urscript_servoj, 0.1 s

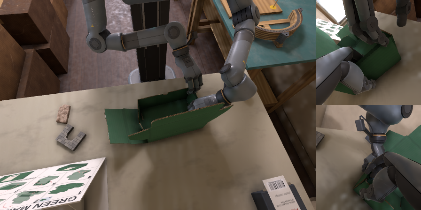R joints 17 15 -64 115 -17 -80 55, 437 82 890, 17 5 -98, 94 28 18, 39, tips 17 19 123, 26 74 124, 6 75 123, -15 75 121. L joints 30 34 -34 91 78 -73 -57, 540 87 823, 0 -7 -100, 1 100 -7, 21, tips 17 -28 124, 25 -66 124, 6 -65 125, -14 -66 121. Torso joints 677. Base. Camera 827 -145 1520, -45 10 -89, 20 98 1
servoj([0.2926, 0.2662, -1.1128, 2.0146, -0.2955, -1.3996, 0.9671]) # right
rq_move(151) # right
set_thumb([0.017, 0.019, 0.123]) # right
set_index([0.026, 0.074, 0.124]) # right
set_middle([0.006, 0.075, 0.123]) # right
set_ring([-0.015, 0.075, 0.121]) # right
servoj([0.5199, 0.5940, -0.5858, 1.5925, 1.3681, -1.2728, -0.9933]) # left
rq_move(198) # left
set_thumb([0.017, -0.028, 0.124]) # left
set_index([0.025, -0.066, 0.124]) # left
set_middle([0.006, -0.065, 0.125]) # left
set_ring([-0.014, -0.066, 0.121]) # left
set_torso([0.677])
set_base([0.000, 0.000, 0.0000])

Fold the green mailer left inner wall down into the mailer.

servoj([0.2932, 0.2619, -1.1041, 1.9777, -0.2570, -1.3948, 0.9615]) # right
rq_move(117) # right
set_thumb([0.017, 0.014, 0.123]) # right
set_index([0.027, 0.080, 0.124]) # right
set_middle([0.006, 0.091, 0.128]) # right
set_ring([-0.016, 0.080, 0.121]) # right
servoj([0.5283, 0.5893, -0.5856, 1.5739, 1.3730, -1.2753, -1.0020]) # left
rq_move(209) # left
set_thumb([0.017, -0.031, 0.124]) # left
set_index([0.025, -0.066, 0.125]) # left
set_middle([0.006, -0.061, 0.125]) # left
set_ring([-0.014, -0.063, 0.121]) # left
set_torso([0.676])
set_base([0.000, 0.000, 0.0004])
